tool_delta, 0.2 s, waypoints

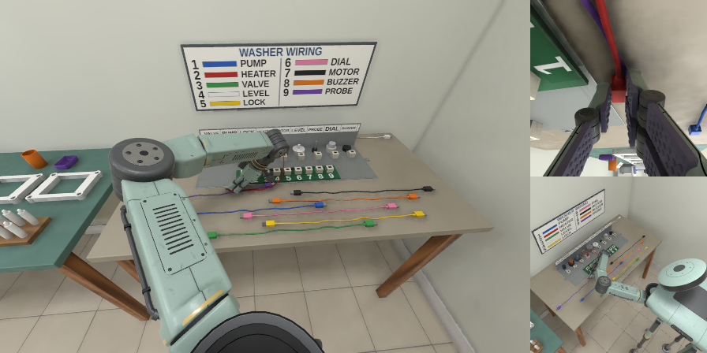R -111 527 534, -58 81 9, -15 0 -99, 13. Base. Head -5 42. Camera 553, 0 67 74, 100 0 0

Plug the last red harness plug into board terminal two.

R490500485499510499487 B500500500 E499500
